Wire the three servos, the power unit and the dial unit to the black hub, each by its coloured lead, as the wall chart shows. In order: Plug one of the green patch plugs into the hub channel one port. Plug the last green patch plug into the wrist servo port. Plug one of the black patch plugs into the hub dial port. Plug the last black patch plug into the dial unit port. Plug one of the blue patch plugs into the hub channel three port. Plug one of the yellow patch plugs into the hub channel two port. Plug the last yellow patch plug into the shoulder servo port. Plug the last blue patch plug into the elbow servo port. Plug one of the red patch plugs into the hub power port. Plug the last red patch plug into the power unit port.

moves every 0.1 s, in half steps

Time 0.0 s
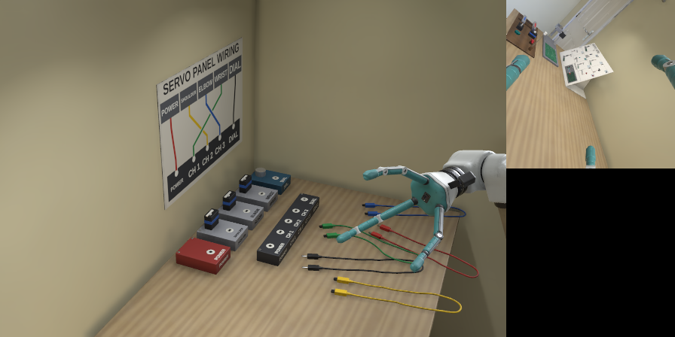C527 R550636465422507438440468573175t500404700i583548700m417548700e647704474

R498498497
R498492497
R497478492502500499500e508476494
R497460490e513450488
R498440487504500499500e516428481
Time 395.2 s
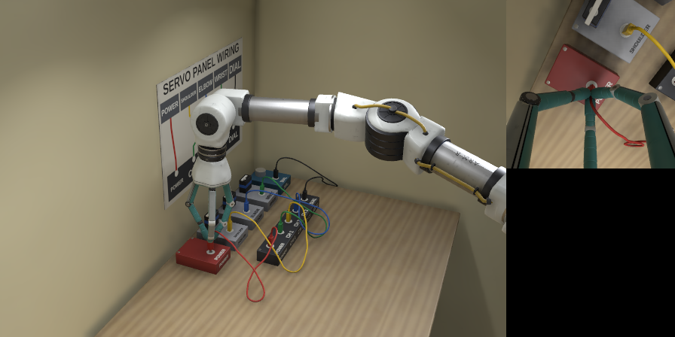C527 R475685532496600501591504459001t500493700i506504699m494503699e567611515

Rt500506497i493496497m507497497
Rt500509496i491494496m510496496
Rt500511496m512495496
Rt500513495i491493497
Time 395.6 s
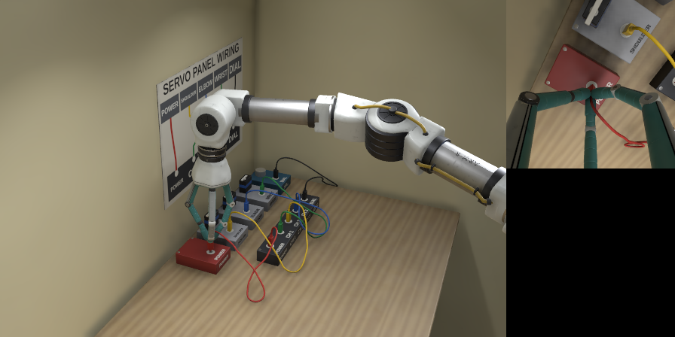C527 R475685532496600501591504459001t500493699i506504698m494503698e567612515

hold
R502508499
R502510499
R502514499
R502516499
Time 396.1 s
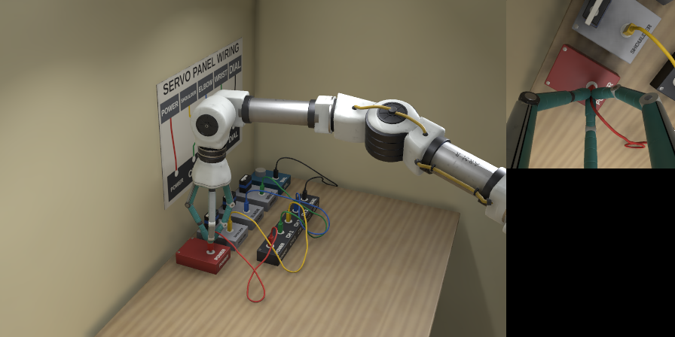C527 R475686532496600501591504459001t500494699i506504698m494504698e567612515

R502518499
hold
R502516499500500497500t500504499i493494498
Rt500507499m510495497
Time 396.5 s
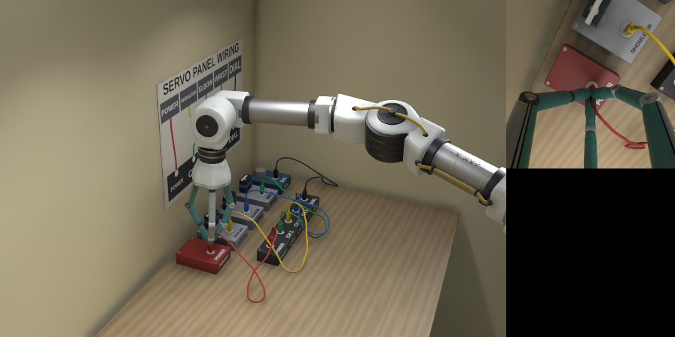C527 R475686532496600501591504459001t500493699i506504698m494503698e566612515

Rt500509498
Rt500511497m510496497
Rt500512495
Rt500512495
R503512500
R503514500
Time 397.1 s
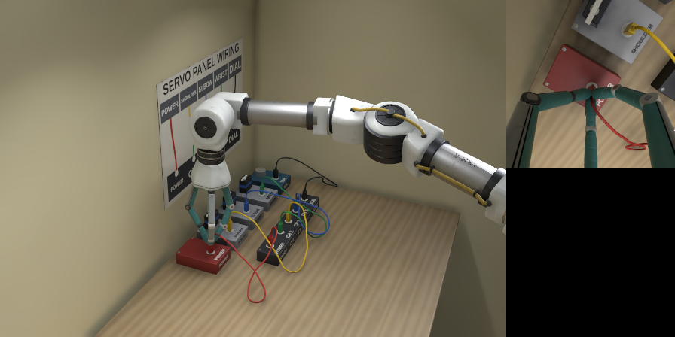C527 R475687532497600501591503459001t500494700i506504698m494504699e566613514

R503518500
R503520500
R503522500
Rt500503498i494495498
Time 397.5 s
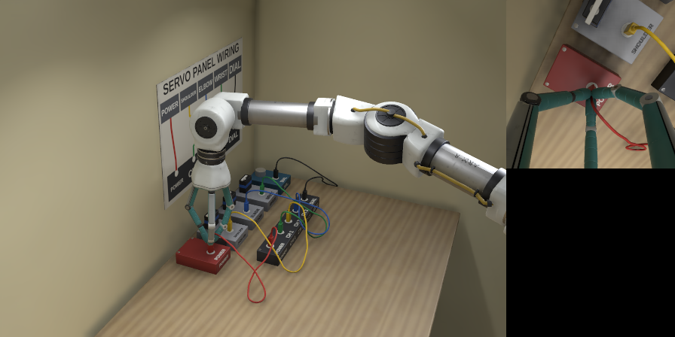C527 R475687532496600501591504459001t500494700i506504698m494504698e566613514

Rt500505497
Rt500507496
Rt500511496m506498499
hold
R503516500i496497500
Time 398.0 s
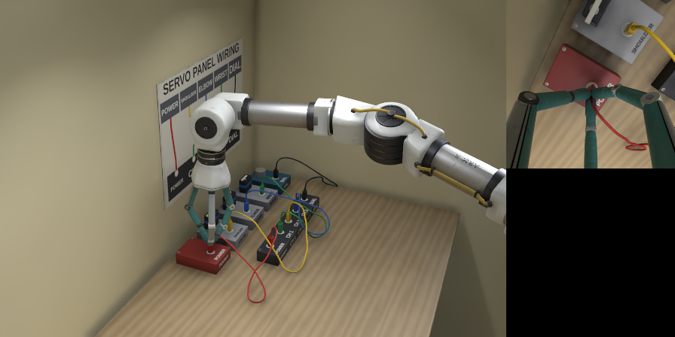C527 R475687532497600501591504459001t500494699i507504698m495504698e566613514

R502510499
R503504498
R502498496
R504496495
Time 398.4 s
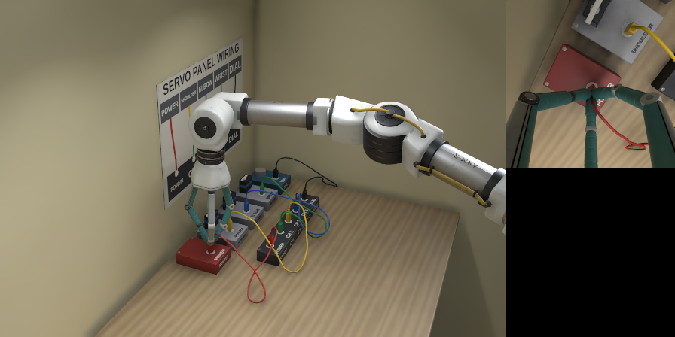C527 R475687532497600501591503459001t500494699i507505698m495504699e566613514

Rt500504500
Rt500505499
Rt500507499
Rt500509497
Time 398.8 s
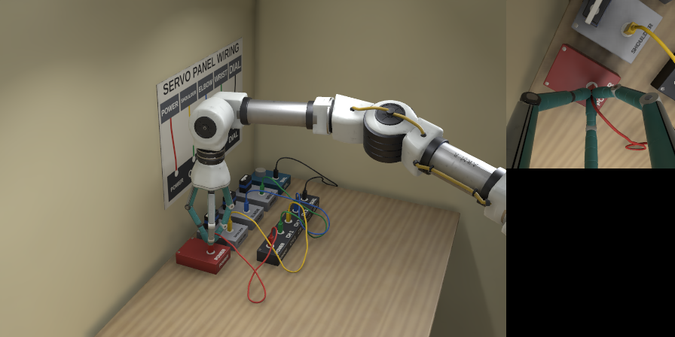C527 R475687532497600501591503459002t500494700i507505699m495504699e566612514

Rt500511496i495497499
R503498498t500512495m505497498
R503496498
hold
hold
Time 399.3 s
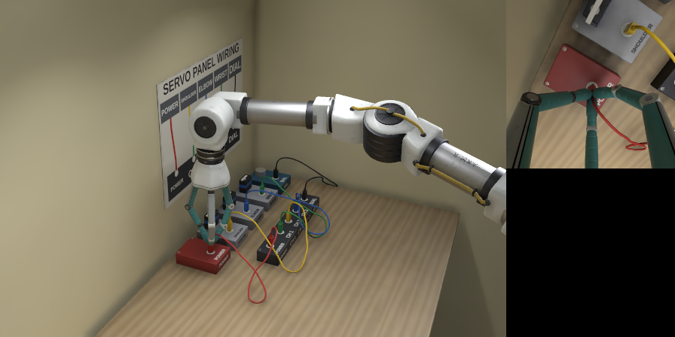C527 R475687532497600501591503459002t500495699i507506700m495505699e566612514

Rt500496499i506503500m495503499
Ri505503499
Rt500496499m495503499
R502496496t500494499i504502500m493503501
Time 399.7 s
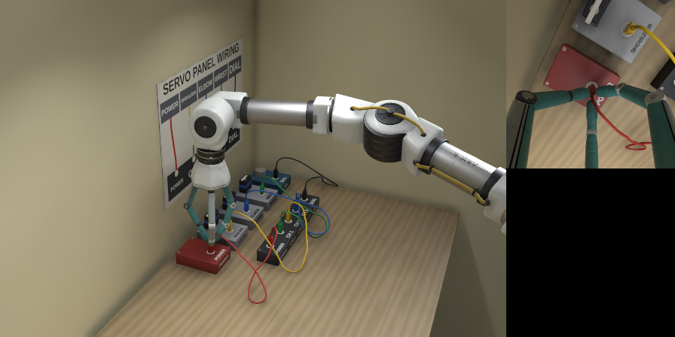C527 R475687532497600501591503459011t500491698i512508699m490508698e566612514

Rt500492500
Rt500491501i502500501m497500501
Rt500489502
Rm500499500
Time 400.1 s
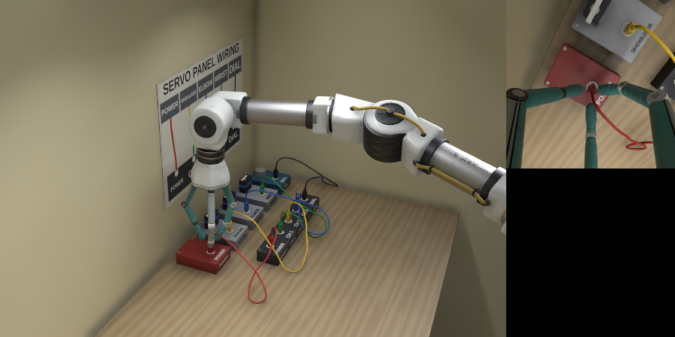C527 R475686532497600501591503459023t500482699i515509700m485509699e566612514

R503498498
Ri501500500
hold
hold
R503454498
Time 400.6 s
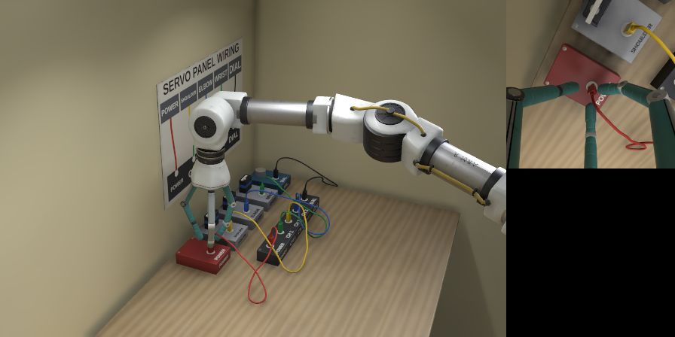C527 R475686532497600501591503459027t500476700i515509700m485509699e566612514

R505412496e493478483
R512374496502500503500e506462491
R526370496502500506500e526452506
R554394500505500511500e575448542
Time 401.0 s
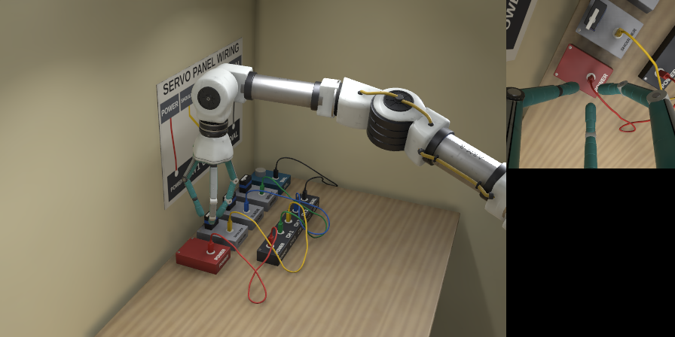C527 R476671532496600502591505459027t500476700i516509700m485509699e568605514

R582424500507500517500e617454573
R607448501511500522500e653472591
R630462499511500529500e684496599
R646470497514500532500e699518593
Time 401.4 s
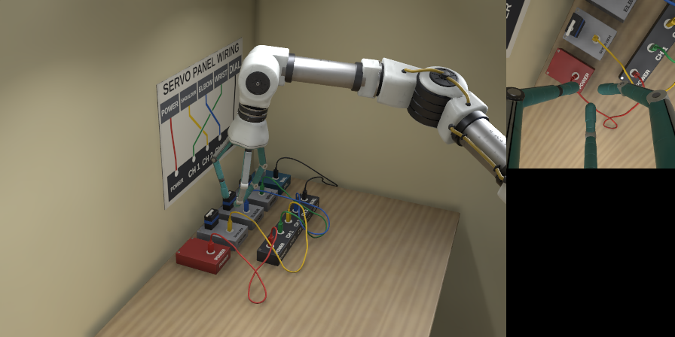C527 R492660533482598509589520460027t500476700i516509700m485509699e591599527

R658474496513500535500e709548583
R661474494514500537500e704576566
R661478494514500537500
R660480495516500535500
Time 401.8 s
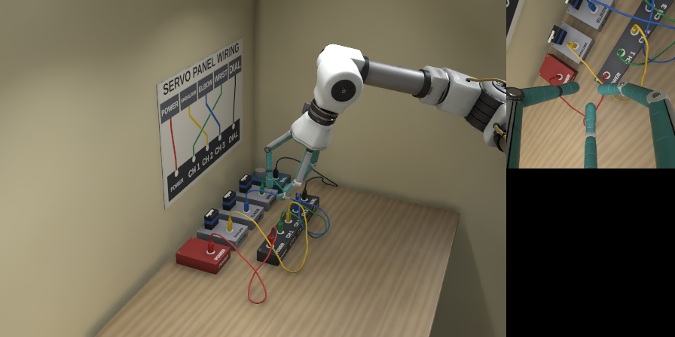C527 R517656534462591517583542462027t500476700i516509700m485509699e625608539

R661480496515498534500
R641482496514500529500
R594488496509500519500
R546494496
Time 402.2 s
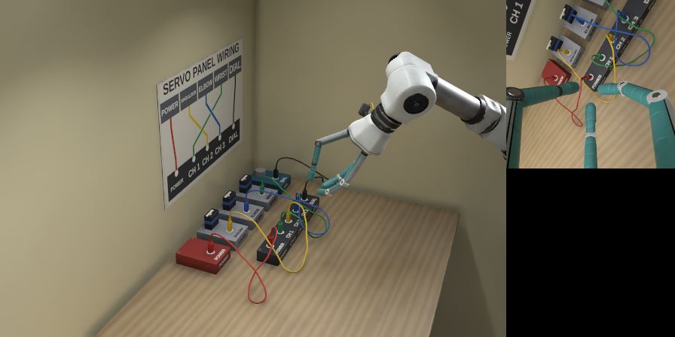C527 R537653534447582523574558466027t500476700i516509700m485509699e650632540

hold
hold
R503496498
hold
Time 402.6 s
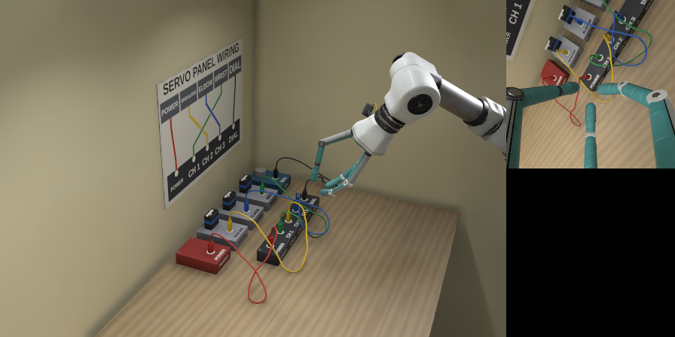C527 R537653534448582523575557466027t500476700i516509700m485509699e651633540

hold
hold
hold
hold
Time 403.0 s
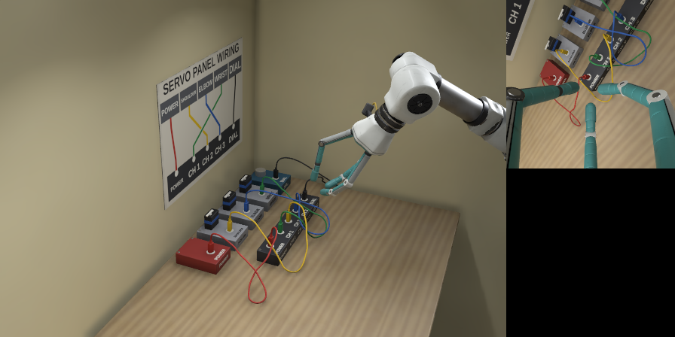C527 R538653534448582523575557466027t500476700i516509700m485509699e651633540

hold
hold
hold
hold
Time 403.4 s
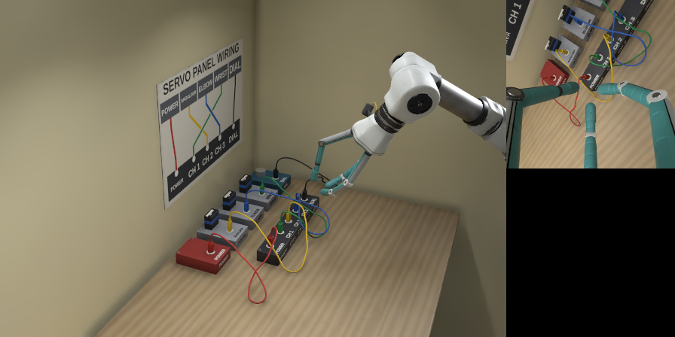C527 R537653534448582523575557466027t500476700i516509700m485509699e651633540

done
